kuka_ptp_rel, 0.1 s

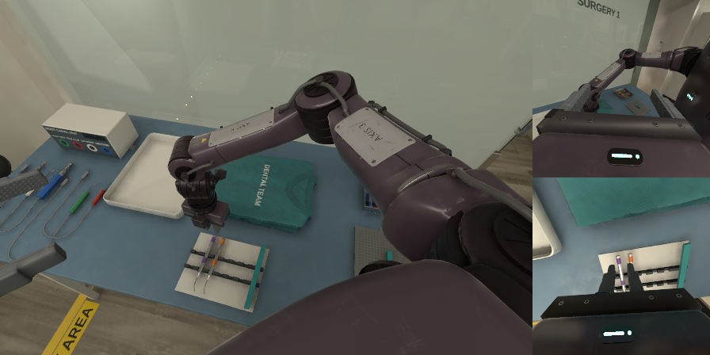R joints 81 20 -112 78 -64 -3 20, 496 -94 938, 0 0 -100, -78 -63 1, 21. L joints 9 44 17 135 -66 34 -107, 364 91 1369, 8 -99 -7, -99 -9 7, 110. Torso joints 903. Base. Camera 120 -37 1608, 52 -33 -78, -53 -85 0

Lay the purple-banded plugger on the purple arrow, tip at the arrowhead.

R: PTP_REL {A1 -0.28, A2 -0.45, A3 -0.09, A4 -0.59, A5 0.18, A6 0.04, A7 -0.47}
L: PTP_REL {A1 -0.03, A2 -0.02, A3 0.02, A4 0.06, A5 0.00, A6 -0.02, A7 0.01}
